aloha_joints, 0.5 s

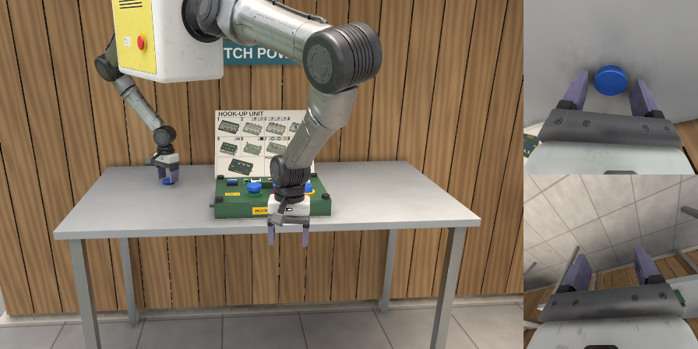R joints -13 83 -66 125 16 -44 29, 93 -410 133, 0 0 -100, -73 68 0, 67. L joints -9 67 -57 99 36 -39 64, 167 448 27, 0 0 -100, -28 96 0, 67. Torso joints 601. Base. Camera -503 -1114 614, 56 76 -33, 81 -59 0
[-0.150, 1.177, -1.004, 1.723, 0.626, -0.673, 1.111, 0.71, -0.223, 1.446, -1.159, 2.185, 0.271, -0.760, 0.500, 0.72, 0.601, 0.000, 0.000, 0.000]

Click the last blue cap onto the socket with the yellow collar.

[-0.145, 1.144, -1.007, 1.678, 0.626, -0.663, 1.095, 0.71, -0.223, 1.446, -1.159, 2.185, 0.271, -0.759, 0.500, 0.72, 0.601, 0.000, 0.000, 0.000]
